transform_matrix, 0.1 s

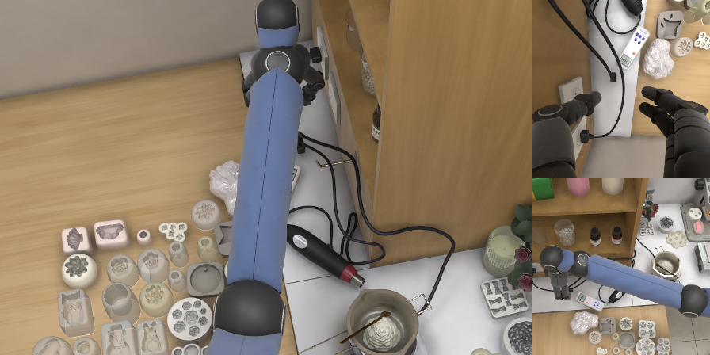R 1050 -513 206, 1 0 -100, 0 100 0, 65, tips 0 -45 177, 15 43 178, -15 43 178. Camera 48 -400 1677, 49 -3 -87, -17 -98 -6
matrix: -1.000 0.005 0.006 1.050 0.005 1.000 0.002 -0.513 -0.006 0.002 -1.000 0.206; gripper: 0.065; thumb: 0.000 -0.045 0.177; index: 0.015 0.043 0.178; middle: -0.015 0.043 0.178

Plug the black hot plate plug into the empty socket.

matrix: -1.000 0.003 0.007 1.050 0.003 1.000 0.001 -0.512 -0.007 0.001 -1.000 0.183
